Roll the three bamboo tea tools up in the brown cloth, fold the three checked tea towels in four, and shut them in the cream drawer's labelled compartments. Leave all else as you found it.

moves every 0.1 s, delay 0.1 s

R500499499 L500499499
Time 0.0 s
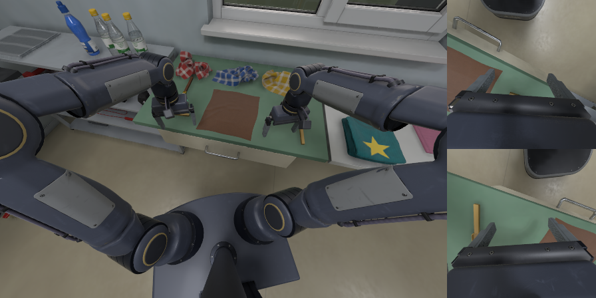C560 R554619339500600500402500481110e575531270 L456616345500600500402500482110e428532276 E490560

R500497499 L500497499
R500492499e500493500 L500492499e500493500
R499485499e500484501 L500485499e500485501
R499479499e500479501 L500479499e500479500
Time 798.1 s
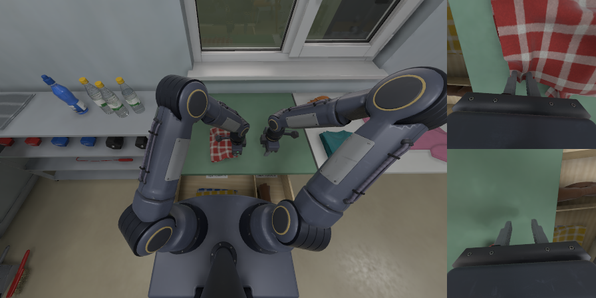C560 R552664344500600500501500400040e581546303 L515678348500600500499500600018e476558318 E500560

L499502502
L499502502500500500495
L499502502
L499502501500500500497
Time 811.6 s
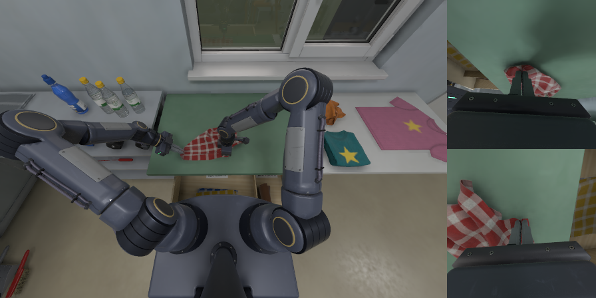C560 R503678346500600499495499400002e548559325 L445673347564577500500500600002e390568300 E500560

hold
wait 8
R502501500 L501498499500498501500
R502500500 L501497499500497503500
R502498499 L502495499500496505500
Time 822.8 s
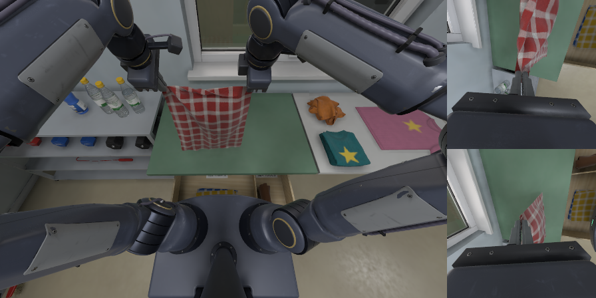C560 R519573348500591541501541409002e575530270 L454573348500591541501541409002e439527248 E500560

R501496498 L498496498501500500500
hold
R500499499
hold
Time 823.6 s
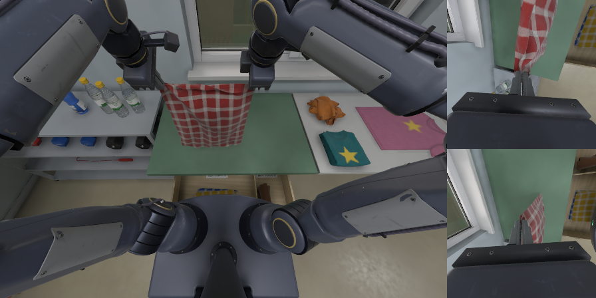C560 R520572348500591542501542409002e575530269 L453572347500591542500542409002e442527246 E500560

hold
hold
hold
hold
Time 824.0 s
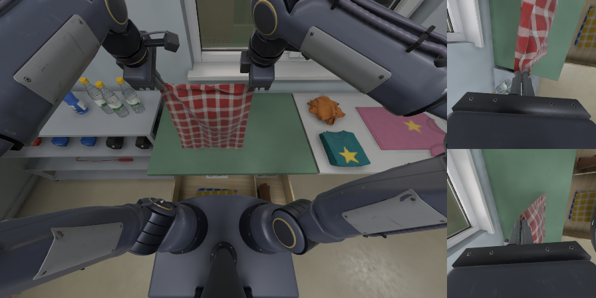C560 R520572348500591542501542409002e575530269 L453572347500591542500542409002e442527246 E500560

hold
hold
hold
hold
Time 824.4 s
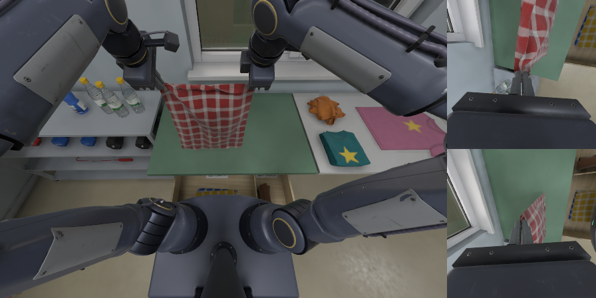C560 R520572348500591542501542409002e575530269 L453572347500591542500542409002e442527246 E500560

hold
hold
hold
hold
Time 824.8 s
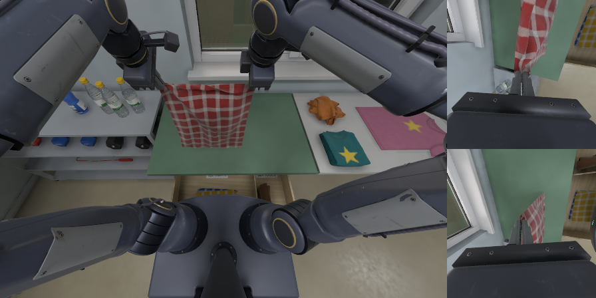C560 R520572348500591542501542409002e575530269 L453572347500591542500542409002e442527246 E500560

hold
hold
hold
hold
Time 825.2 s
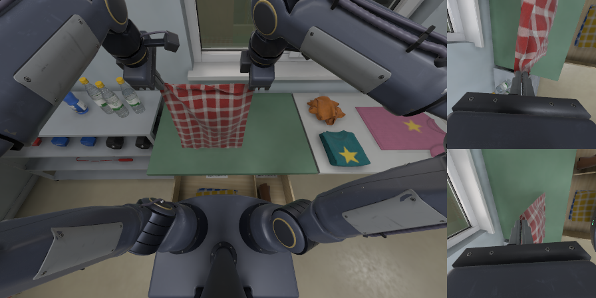C560 R520572348500591542501542409002e575530269 L453572347500591542500542409002e442527246 E500560

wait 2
R500500496 L500499496
R500500493 L500500493e510501493
R501500489 L500501489e514501489
R502501487 L499500487e515501487
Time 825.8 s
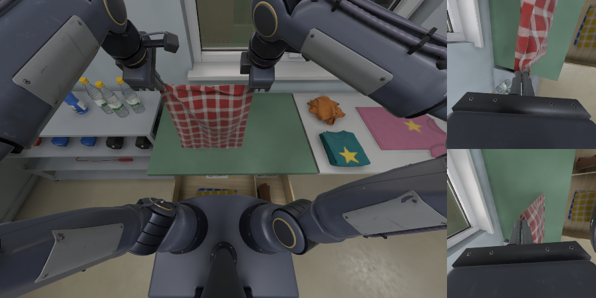C560 R520572347500591542501542409002e576530268 L453572346500591542501542409002e444527244 E500560

R501501485 L499500486e517502486
R501501484499500500500 L499502485e521503486
R501502484 L499502484499500500500e522504486
R501502485 L499502484e522505488
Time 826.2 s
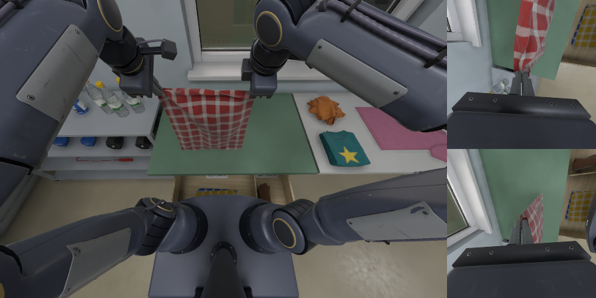C560 R521573341500591542501542409002e577530264 L453573341500591542500542409002e451528238 E500560

R501502486 L498502485e518505489
R501502486 L498503486e515504489
R501503488499500500500 L499503489e512503492
R501503491 L499503491499499500500e511503495
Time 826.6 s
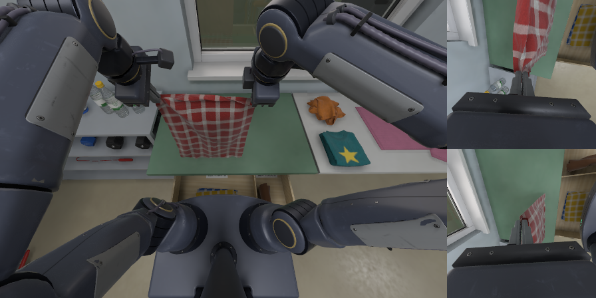C560 R521574335500591541501541409002e579531259 L452574335500591541500541409002e459530233 E500560

R501504494 L499503493e511503497
R500504495499500500500 L499504495499500500500e510503499
R500505495 L499505496e510502500
R500506496499500500500 L499506496499500500500e510502500
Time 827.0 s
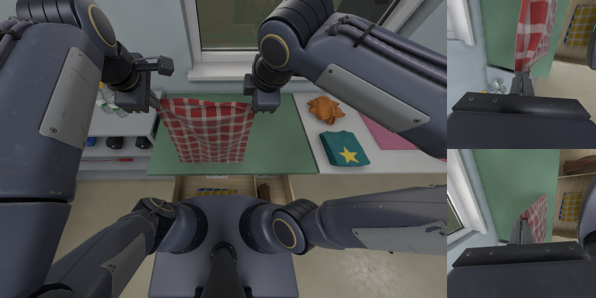C560 R521575332500592540501540408002e580531257 L452575332500592540501540408002e464531231 E500560

R500507496499500500500 L499507496499500500500e510502500
R501507497499500500500 L499507496499500500500e510502501
R501507498499500500500 L499507497499500500500e510501502
R500507498499500500500 L500507498499500500500e510501504
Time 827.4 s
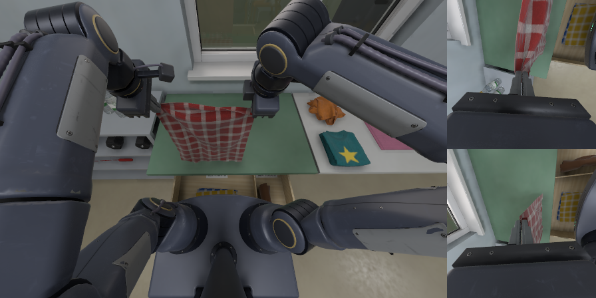C560 R522578331499592538501538408002e580531256 L452578330500592539501539408002e468532232 E500560

R500506501 L500506502499500500500e508501506
R500505505499500500500 L499506505e508500509
R500505510 L500505509499500500500e509499513
R500506513 L500506513e506497516
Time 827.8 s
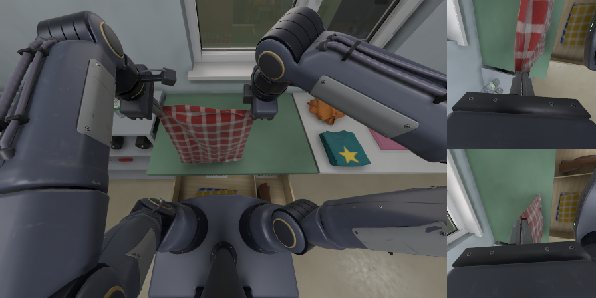C560 R522581331499593537501537407002e580531257 L452581331500593537501537407002e472532234 E500560

R500506515499500500500 L499506515
R500506515 L499507515500500500500
R500508515 L499508515
R500510515 L500509516499500500500
